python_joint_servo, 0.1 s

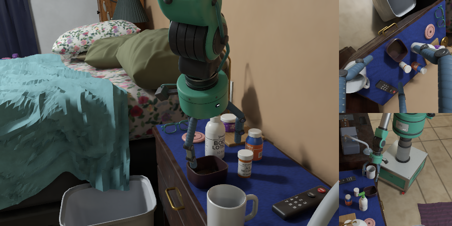R joints -8 27 38 79 15 10 28, 870 126 147, 41 10 -90, 49 81 32, 128. Torso joints 154. Camera 307 -104 454, 81 48 -35, 50 -87 -4
arm.servo_j([-0.134, 0.479, 0.669, 1.385, 0.258, 0.176, 0.485])
arm.gripper.move(0.128)
torso.move(0.154)

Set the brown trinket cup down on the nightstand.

arm.servo_j([-0.142, 0.428, 0.643, 1.499, 0.146, 0.079, 0.595])
